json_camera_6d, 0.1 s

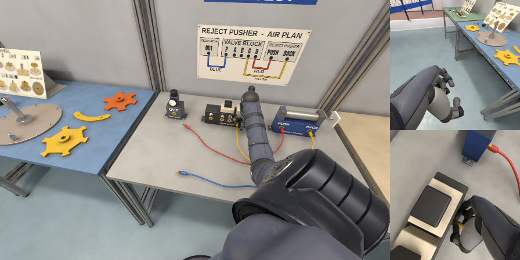R 226 -33 877, -49 29 82, 81 50 31, 2, tips 13 35 106, 18 58 108, 7 45 63, -10 44 55, -22 42 50. L -545 316 246, 19 17 97, 97 10 -21, 14, tips 17 -26 107, 17 -68 108, 7 -43 74, -10 -40 66, -21 -39 60. Base. Head -42 45. Camera 635, 0 -71 -71
{"right": {"position": [0.226, -0.033, 0.877], "rotation": [0.320, -0.818, 0.478, 0.811, 0.497, 0.309], "gripper": 0.002, "thumb": [0.013, 0.035, 0.106], "index": [0.018, 0.058, 0.108], "middle": [0.007, 0.045, 0.063], "ring": [-0.010, 0.044, 0.055], "little": [-0.022, 0.042, 0.050]}, "left": {"position": [-0.545, 0.316, 0.246], "rotation": [0.132, -0.980, 0.146, 0.972, 0.099, -0.214], "gripper": 0.014, "thumb": [0.017, -0.026, 0.107], "index": [0.017, -0.068, 0.108], "middle": [0.007, -0.043, 0.074], "ring": [-0.010, -0.040, 0.066], "little": [-0.021, -0.039, 0.060]}, "base": [0.000, 0.000, 0.000], "head": [-0.736, 0.790]}

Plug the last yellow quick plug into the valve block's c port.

{"right": {"position": [0.226, -0.032, 0.876], "rotation": [0.316, -0.821, 0.475, 0.811, 0.493, 0.313], "gripper": 0.000, "thumb": [0.019, 0.052, 0.095], "index": [0.022, 0.041, 0.096], "middle": [0.007, 0.045, 0.063], "ring": [-0.011, 0.043, 0.055], "little": [-0.022, 0.042, 0.051]}, "left": {"position": [-0.544, 0.314, 0.247], "rotation": [0.132, -0.980, 0.150, 0.972, 0.099, -0.213], "gripper": 0.015, "thumb": [0.017, -0.026, 0.107], "index": [0.017, -0.068, 0.108], "middle": [0.007, -0.043, 0.073], "ring": [-0.010, -0.040, 0.066], "little": [-0.021, -0.039, 0.060]}, "base": [0.000, 0.000, 0.000], "head": [-0.734, 0.790]}
